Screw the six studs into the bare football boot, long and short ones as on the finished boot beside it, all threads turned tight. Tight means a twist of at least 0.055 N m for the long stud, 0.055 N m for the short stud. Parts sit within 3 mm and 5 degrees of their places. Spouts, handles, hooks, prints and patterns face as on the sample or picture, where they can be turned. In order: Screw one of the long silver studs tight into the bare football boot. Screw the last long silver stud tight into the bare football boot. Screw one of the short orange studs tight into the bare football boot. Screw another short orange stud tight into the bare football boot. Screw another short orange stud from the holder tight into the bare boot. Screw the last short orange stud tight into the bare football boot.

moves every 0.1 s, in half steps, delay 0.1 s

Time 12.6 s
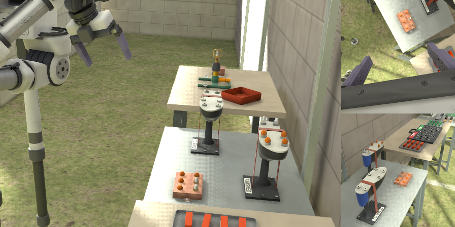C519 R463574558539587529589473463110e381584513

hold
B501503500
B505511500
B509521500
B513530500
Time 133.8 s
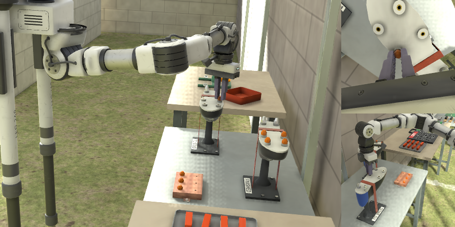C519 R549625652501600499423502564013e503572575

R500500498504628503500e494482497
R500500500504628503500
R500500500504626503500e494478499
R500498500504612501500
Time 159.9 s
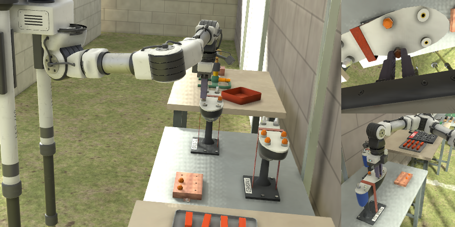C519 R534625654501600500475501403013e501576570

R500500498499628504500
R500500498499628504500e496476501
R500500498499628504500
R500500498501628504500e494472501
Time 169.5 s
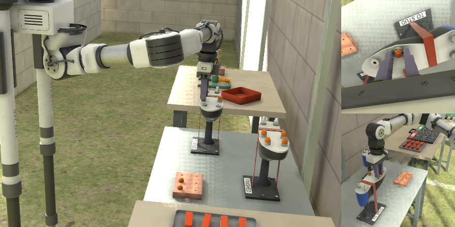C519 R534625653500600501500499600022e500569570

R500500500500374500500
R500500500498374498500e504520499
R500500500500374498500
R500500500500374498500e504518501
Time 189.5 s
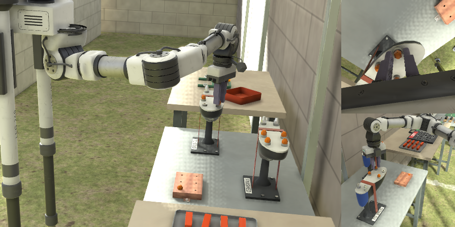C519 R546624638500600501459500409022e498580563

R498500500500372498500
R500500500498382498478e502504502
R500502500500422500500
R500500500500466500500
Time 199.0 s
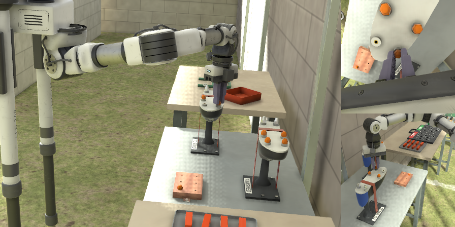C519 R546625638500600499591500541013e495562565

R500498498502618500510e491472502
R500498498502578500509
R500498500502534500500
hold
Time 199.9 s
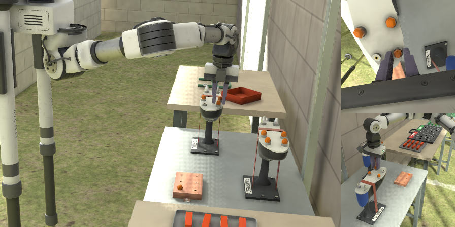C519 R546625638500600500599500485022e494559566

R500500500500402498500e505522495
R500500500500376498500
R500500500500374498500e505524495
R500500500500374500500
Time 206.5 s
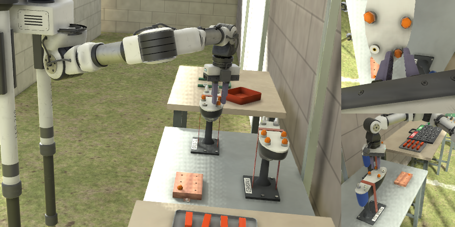C519 R546625638500600500588500547022e495565564

R500500500500374498500
R502500500500374500500e504520499
R500500500500374500500
R500502500498374498500e504520499
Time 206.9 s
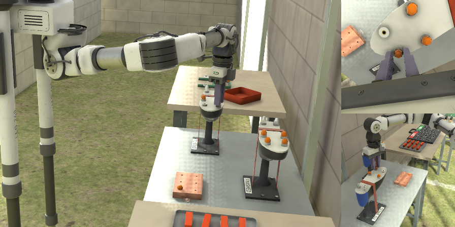C519 R546625638500600500531500595022e496568564

R500502500500372498500
R500500500500372498500e502514498
R500500500500374500500
R500498500498374498500e504516501
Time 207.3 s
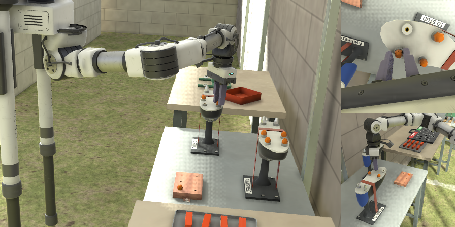C519 R546625638500600500447500585022e496573563

R500500500500374498500e504518501
R500500500500374498500
R500500500500374500500e502514500
R500500500500372498500
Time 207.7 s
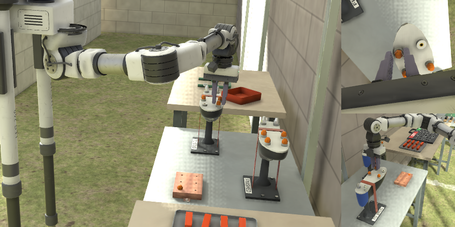C519 R546625638500600501400500503022e497577563

R500500500498372498500e502512500
R500500500498374498500e502510500
R500500500500374500500
R500502500500374500500e502514500
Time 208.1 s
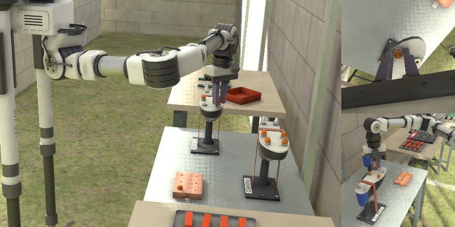C519 R546625638500600500433500425022e498580564

R500500500500374498500
R500500500500374498500e500504500
R500500500500380498478
R500500498500422500500
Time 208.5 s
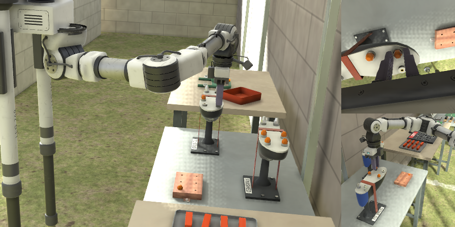C519 R546625638500600500503500400022e498582564

R500500500500466500500
hold
hold
hold
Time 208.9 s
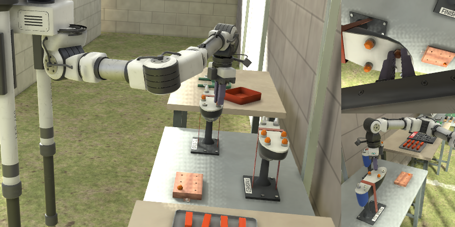C519 R546625639500600501538501408013e498583564

R500500498500548500500e498492498
R500500498500594500500
R500500498498620502500e498484500
R500500498500622502500
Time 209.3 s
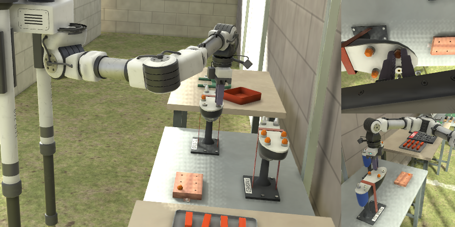C519 R546625639500600501500501400013e498582564

R500500498500622502500e498486500
R500500498500622502500
R500500498500622502500e498484500
R500500498499622504500
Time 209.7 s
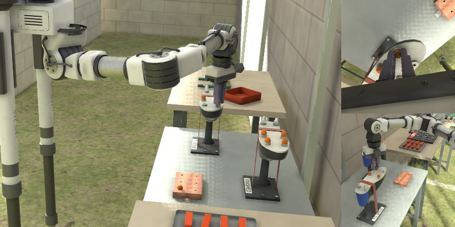C519 R546625638501600500419501441013e497579563

R500500498501622504500e498486500
R500500498501622504500
R500500498501622504500e498480502
R500500498501620504500
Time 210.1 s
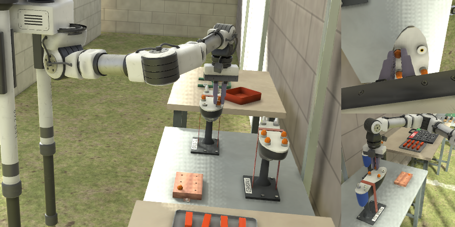C519 R546625638501600500400502510013e497577563

R500500498502620502500
R500500498504622503500e498484502
R500500498504622503500
R502500498504622503500
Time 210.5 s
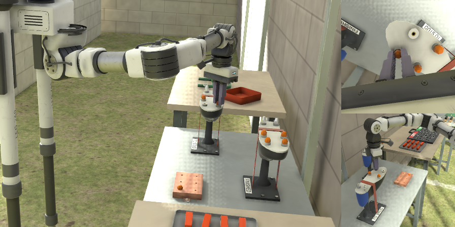C519 R546625638501600499448502586013e496572564

R502500498504622503500e496484499
R502500498504620503500
R502500498504608501500
R502500498502594500500e494482499
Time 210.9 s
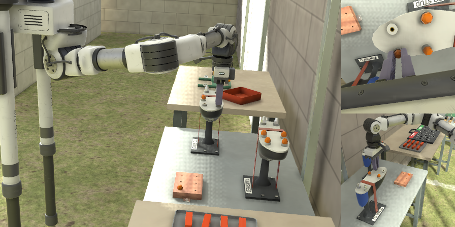C519 R546625638500600499525501597013e496569564

R500500498502576500500
R500500498502560500500
R502500498502544500500
R502500498502534500500
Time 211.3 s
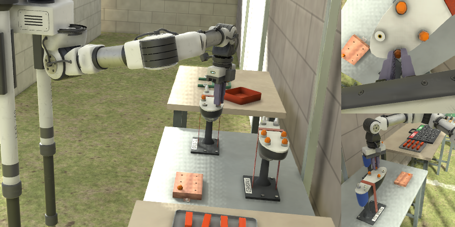C519 R546625638500600499562501579013e496567564

R502500498502524498500
R500500498502518498500
R500500500500498500500
hold
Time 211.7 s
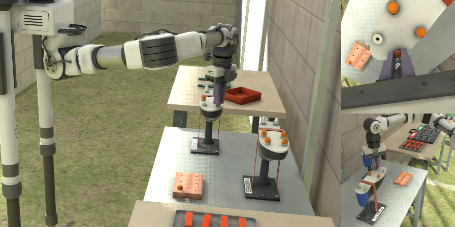C519 R546625638500600500569500572013e495567564

hold
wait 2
R500500500500502500500
R500500500500504500500
hold
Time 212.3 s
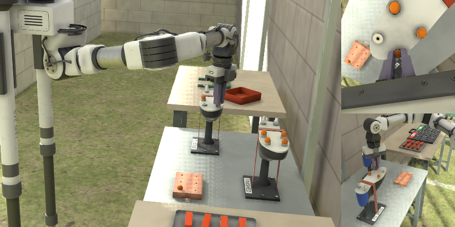C519 R546625638500600500568500573013e495567564

hold
R500500500500504502500
R500500500500506502500
hold
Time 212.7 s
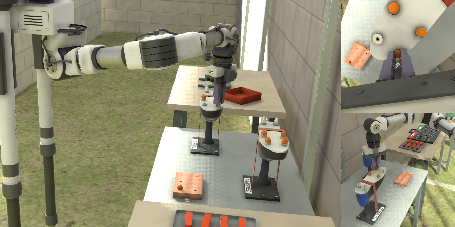C519 R546625638500600500570500572013e495567564

hold
R500500500500504502510
R500500500500504502509
hold
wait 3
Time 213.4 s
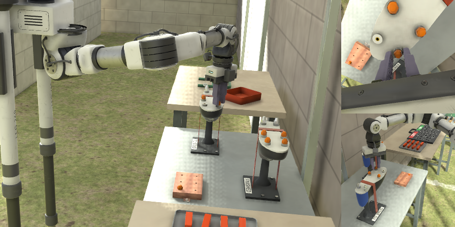C519 R546625638499600500571500571022e495567564

hold
hold
R500488500500496500507
R499476496501488496500
R494470479501476482500
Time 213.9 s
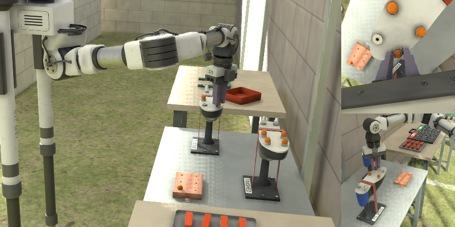C519 R546624638499600500571501571022e496567564

R486478453500466465500e441482432
R474494420496456455500e409492400
R464510398489448449500e383502387
R458526387478442451500e369510393
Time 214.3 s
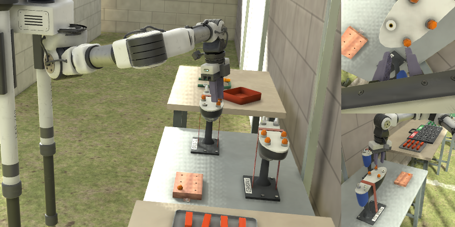C519 R543620630519598501552489584029e485564553

R456534386469440458500e368512411
R455544388459440470500e377508431
R453552390452440483500e385500448
R452562394451438499500e398488467
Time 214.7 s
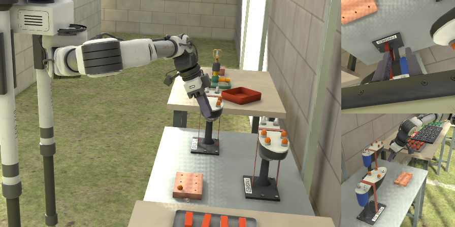C519 R535626608547588497511498599029e459566534

R450568397453438514500e414482480
R451578403460440529500e437480490
R451584412466440539500e460482497
R458586429481442547500
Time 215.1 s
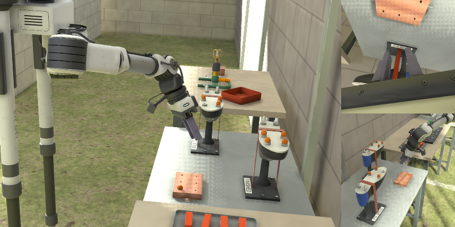C519 R523642585541590489462528588029e439563528

R463580446493444552500
R471570468503450549500
R479560482508456544500
R487544492508468532500
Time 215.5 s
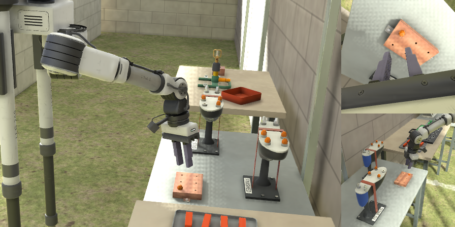C519 R516658575512599496426512566029e443566528

R492530499505480519500
R496516499
hold
R500500498500500500500
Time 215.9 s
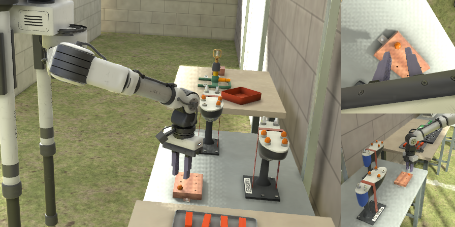C519 R515663574500600499418501557029e446570528

hold
R500500500
R502506500e504498501
R502518500500502500500e504504499
R500530498e508514499
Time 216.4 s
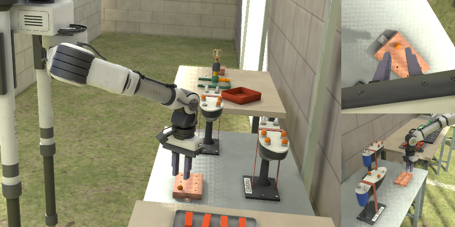C519 R515663574500600500418500557029e446570528

R500540500500502500500e509522498
R500536498e507522497
R500528500e508518499
R500518500500500500471e502508498
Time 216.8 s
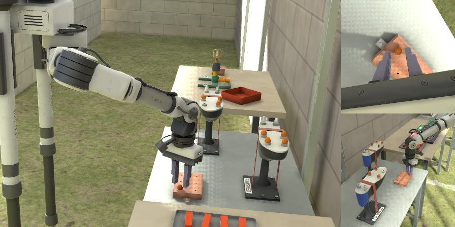C519 R515670574500600500418500558029e448573528

hold
hold
hold
hold
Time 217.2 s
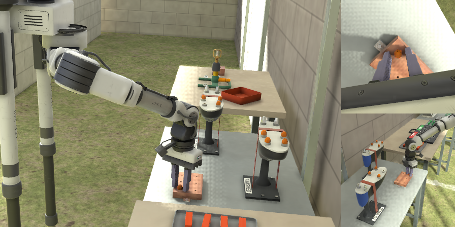C519 R515672574500600500418500558024e448574528

hold
hold
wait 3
R500490500500494500500
R500480500500486500500
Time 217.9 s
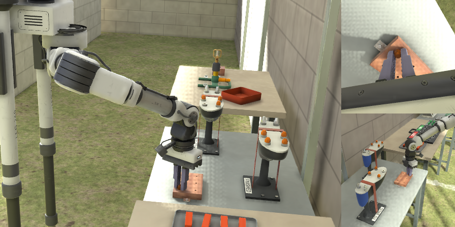C519 R515672574500600500418500557013e448574528

R502462502500470500500
R501450506500454500500
R505432517500440500500e497460508
R507422530500432500500e502456511
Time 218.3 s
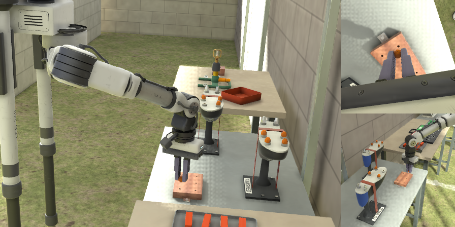C519 R515664575500600500407500537013e447571528

R512414543500422500500e514458515
R515414554500414500500e519466516
R519416562500408500500e529474518
R520420569500404500500e537480519
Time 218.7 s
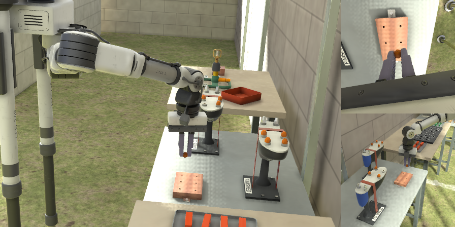C519 R518647584500600500402500482013e449563531

R521422573500400500500e545486520
R522426577500398500500e551490524
R524432580500398500500e560496529
R524438582500396500500e563498532
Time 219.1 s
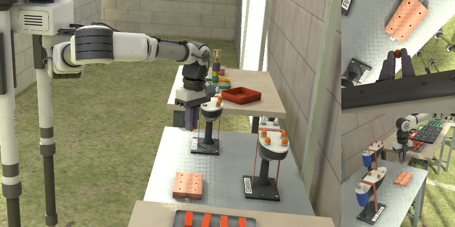C519 R522632599500600500435500424013e457559535

R525442586500398498500e566500537
R526446588502400498500e571504544
R528454593500406500500e576502553
R528462593500410500500e577508557
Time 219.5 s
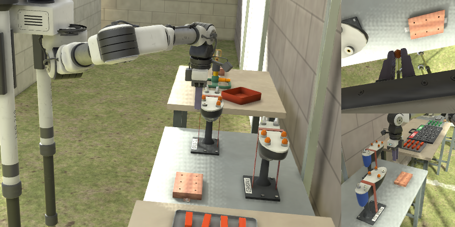C519 R528619618500600500508500400013e475559545

R525476588500418500500e571510558
R522486577502424500500e560514552
R519498564500434498500e549514546
R515504552500444498500e538516535
